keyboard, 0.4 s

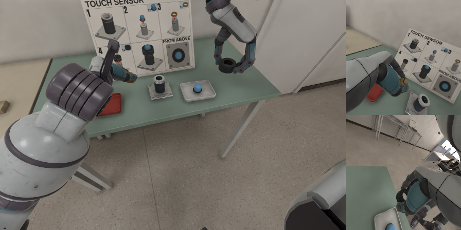R 190 295 449, 0 100 0, 85 1 -52, 44, tips 23 24 153, 30 87 154, 6 89 154. L -152 318 419, 44 64 63, 80 3 -59, 9, tips 21 -38 153, 23 -79 154, 9 -55 79. Base. Camera 440, 0 79 61, 100 0 0

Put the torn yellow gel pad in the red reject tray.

R> x15 L> a81 f30 s35 q7 x9
